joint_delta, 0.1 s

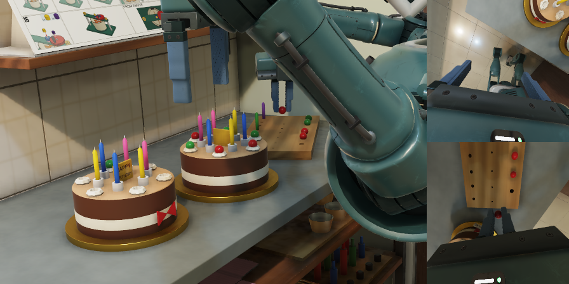R joints 130 79 -114 112 90 -103 96, 388 -429 123, 9 -19 -98, -91 -41 -1, 16. L joints 155 43 -112 110 141 -100 62, 307 173 287, 0 0 -100, 0 -100 0, 110. Torso joints 280. Base. Camera -16 891 427, 39 -88 -27, -92 -38 -6

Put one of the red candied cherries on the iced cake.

R515411500475553520478499 L500501500502499501500500 T501 B500500500
